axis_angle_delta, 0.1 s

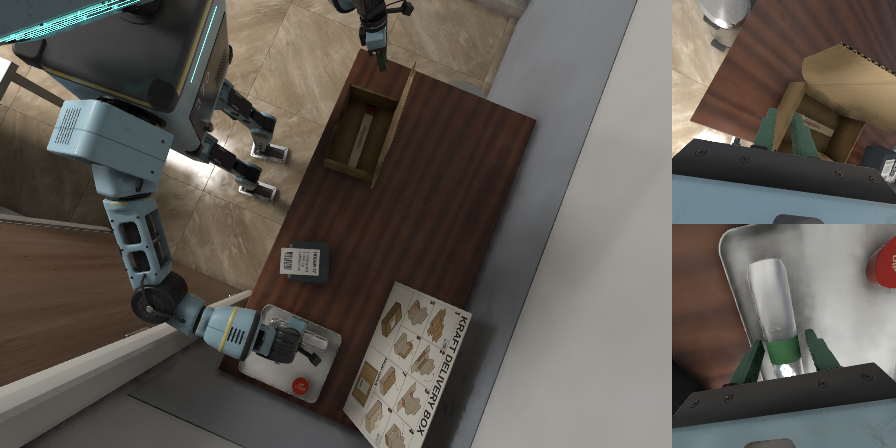R 464 -596 27, 10 -7 -99, -10 -99 6, 58. L 485 228 159, 36 -25 -90, 19 -93 33, 22. Base. Camera 504 -337 1127, -2 9 -100, 96 28 0

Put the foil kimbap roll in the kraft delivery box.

right position: 0.0 0.0 0.0; gripper: 5.4
left position: 0.0 0.0 0.0
